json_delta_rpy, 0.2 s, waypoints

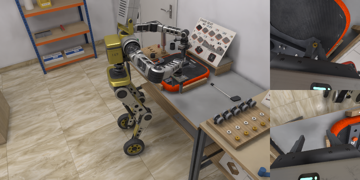R 321 -332 122, 1 0 -100, -26 97 0, 75. L 552 100 112, 0 0 -100, 86 51 0, 17. Base. Camera -192 -1509 1127, 13 77 -62, 97 -22 -7

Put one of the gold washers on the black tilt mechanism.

{"left": {"position": {"x": 0.1, "y": -1.1, "z": -8.0}, "rotation": {"roll": 0.3, "pitch": 0.0, "yaw": -0.3}, "grip": 0.00}, "base": {"forward": -0.1, "left": 0.0, "turn_left": 0.0}}
